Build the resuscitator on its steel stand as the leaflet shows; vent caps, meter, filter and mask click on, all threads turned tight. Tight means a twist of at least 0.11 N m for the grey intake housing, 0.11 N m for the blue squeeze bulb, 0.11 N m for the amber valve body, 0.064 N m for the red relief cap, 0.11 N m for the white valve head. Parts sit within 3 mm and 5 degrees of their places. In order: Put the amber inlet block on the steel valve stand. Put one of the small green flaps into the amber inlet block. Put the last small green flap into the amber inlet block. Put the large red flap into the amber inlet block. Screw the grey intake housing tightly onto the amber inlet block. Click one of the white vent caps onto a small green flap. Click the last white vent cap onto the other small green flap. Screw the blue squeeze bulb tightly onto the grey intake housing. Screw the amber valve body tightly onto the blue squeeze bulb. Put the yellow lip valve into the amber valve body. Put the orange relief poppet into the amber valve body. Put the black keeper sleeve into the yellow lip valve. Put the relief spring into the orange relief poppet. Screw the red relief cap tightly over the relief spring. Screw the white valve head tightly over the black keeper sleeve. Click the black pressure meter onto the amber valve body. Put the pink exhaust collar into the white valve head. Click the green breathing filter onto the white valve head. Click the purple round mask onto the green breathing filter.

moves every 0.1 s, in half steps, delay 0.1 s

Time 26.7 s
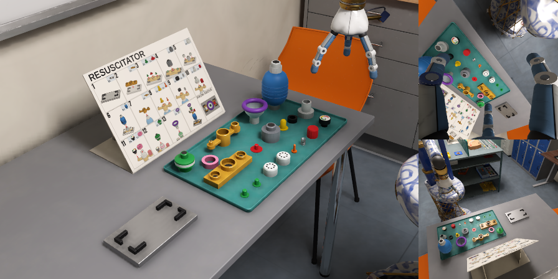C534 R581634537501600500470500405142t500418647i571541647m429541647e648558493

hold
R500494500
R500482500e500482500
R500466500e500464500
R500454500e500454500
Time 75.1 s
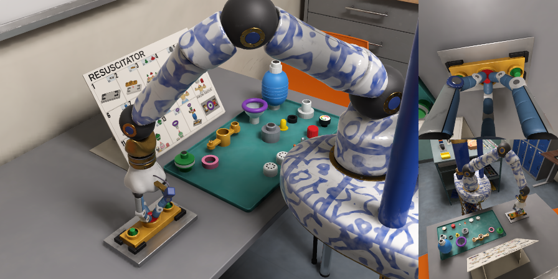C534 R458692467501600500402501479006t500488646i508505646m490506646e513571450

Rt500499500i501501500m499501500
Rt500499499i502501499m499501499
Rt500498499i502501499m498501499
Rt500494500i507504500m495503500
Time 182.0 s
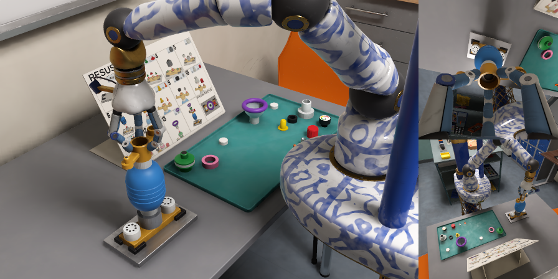C534 R457642467501600500587499550035t500476645i524512646m478514646e530560436

R502502501500552500500
R500502500500540500500i466490481
R500502500497522501500i464493481m526480483
R502502501497508501500
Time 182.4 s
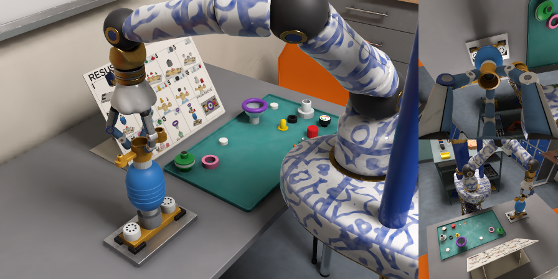C534 R457642467500600501599499510035t500476645i526508646m481517645e530562433

Rt500519491i462496481m524476483
hold
Rt500515494i469495486m521484488
Rt500505498i490498497m507493497
Rt500499500i501500500m500501500
Rt500499500i501501500m499501500
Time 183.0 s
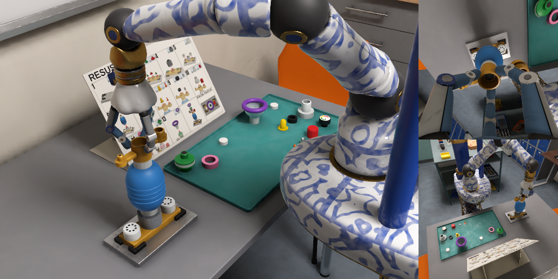C534 R457642467500600500600500507035t500476646i526507646m481518645e530562433

Rt500499500i501501500m498501500
Rt500498500i501501500m498501500
Rt500495500i503504500m495501500
Rt500493500i502506500m493500500
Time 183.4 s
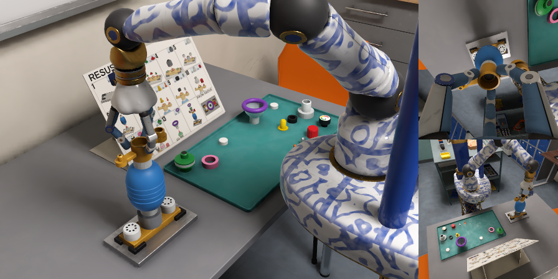C534 R457642467500600500600500507040t500473646i529508646m479519646e530562433

Rm494498501
Rt500497501i501506501m496498501
R500498500i500506501m497498501
R500490500i500506500
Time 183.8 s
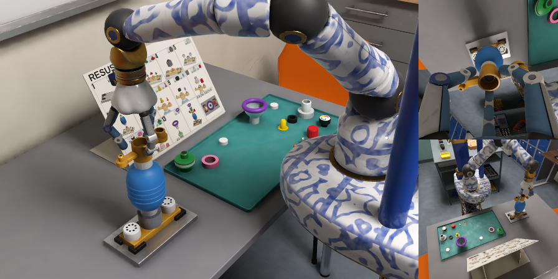C534 R457642467500600500600500507050t500467646i530513646m472518646e530562433

R502482501i500505500
R502468504
R504458508i499499500
R517458521501498498500e513484506
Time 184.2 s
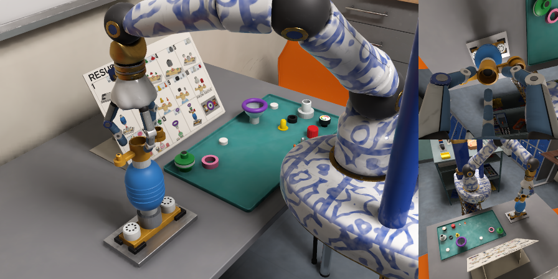C534 R457639467500600500600500507052t500466647i530519646m471517647e531561434

R533464537501496498500i500498500
R549472557500494500500
R561480574500492500500i500499500
R567488583500492500500
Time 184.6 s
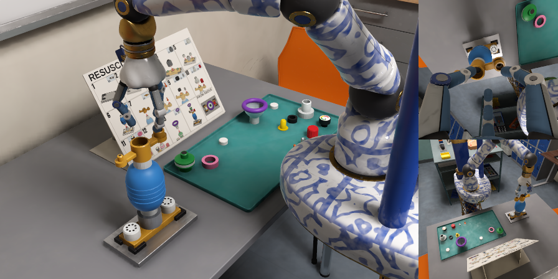C534 R464631474500600500600500509052t500466647i529518646m471517647e535555437

R570494585501490498500
R572500587501490498500
R570504585501490498500e524476533
R570508585501490498500
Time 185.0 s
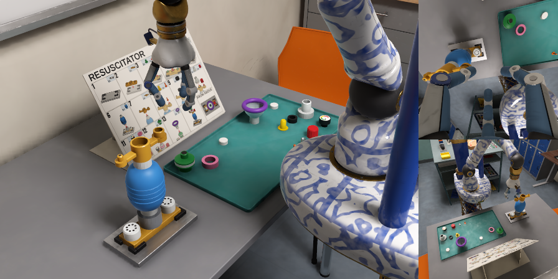C534 R479629492500600500599500516051t500466647i529517646m471517647e543547445

R571512584501490498500
R573516585503490499500
R572520587503490499500
R570522585501490498500
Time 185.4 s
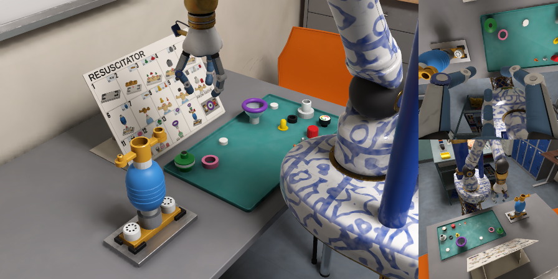C534 R494632510500600500597500524051t500466647i529517646m471517647e547543454

R570524583501490498500
R568526582502490501500
R568530582502490501500
R568534582501490498500
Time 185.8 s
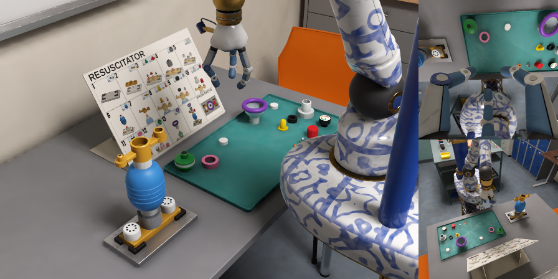C534 R509637528500600500595500531051t500466647i529517646m471517647e548541464

R567536580501490498500
R567540580503490499500
R565544579503490499500
R564550577503490499500
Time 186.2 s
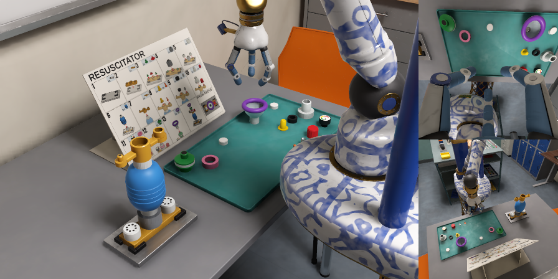C534 R524645544500600500592500538051t500466647i529517646m471517647e543543476

R563554575503490499500
R560560572500490500500
R558566568500490500500
R553574564503490499500
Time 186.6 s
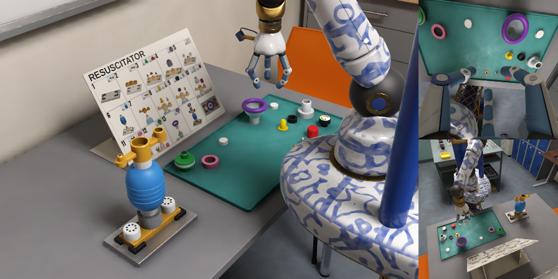C534 R537657560500600499589500545051t500466647i529517646m471517647e537549492

R549580557503490499500e484550581
R538586547503490499500
R530588537502492501500
R521580523
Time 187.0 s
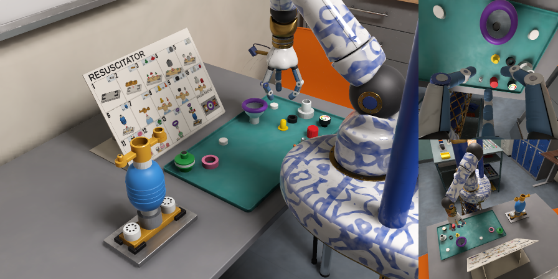C534 R547674572501600499586500551051t500466647i529517646m471517647e534560510

R511568512502498501500
R503550507
R501536503
R500522500
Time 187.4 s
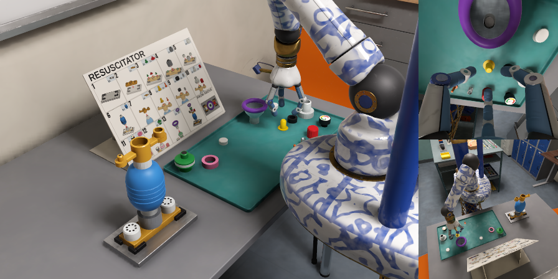C534 R551689576500600499585500553051t500466647i529517646m471517647e534568520

R501512498
R500506500
hold
hold
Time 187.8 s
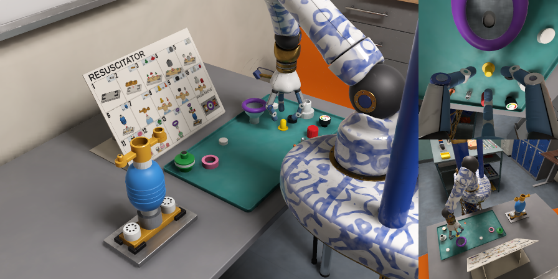C534 R551692576500600500585500553051t500466647i529517646m471517647e534570522

hold
R500504500t500505500i496498500m505497500
R500512500
R502520501t500505500i496498500m505497500
R502524501t500505500i496498500m505497500
